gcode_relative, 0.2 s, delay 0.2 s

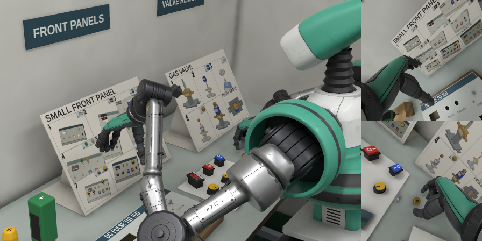R 418 -286 36, -1 0 -100, 99 10 -1, 33, tips 15 14 125, 15 80 126, 7 44 74, -10 40 66, -21 39 60. L 469 249 210, 0 0 -100, -100 0 0, 96, tips 15 12 123, 21 -106 124, 4 -106 125, -13 -107 122, -28 -104 102. Base. Camera -283 1006 779, 56 -72 -41, -78 -62 4

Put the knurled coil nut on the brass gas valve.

T1 G91 G1 X0.2 Y-0.2 Z-8.7 A0.0 B0.0 C0.0 S12.6
T1 M100 (thumb) 0.1 7.5 0.0
T1 M100 (index) 0.0 -8.9 0.0
